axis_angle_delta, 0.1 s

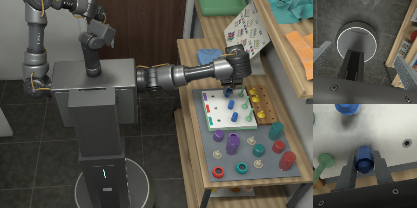R 212 -685 71, 0 -1 -100, 1 100 -1, 29. L 386 -7 287, 0 0 -100, 0 -100 0, 110. Base. Camera -1014 -149 1458, 64 -7 -76, -9 -100 2

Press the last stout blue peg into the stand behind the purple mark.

right position: 0.0 0.0 -1.0; rotation: 0.82 0.54 0.21 0.3; gripper: 0.0
left position: 0.1 -0.2 0.0; rotation: 0.94 0.35 -0.03 0.1
base: 0.0 0.0 0.0
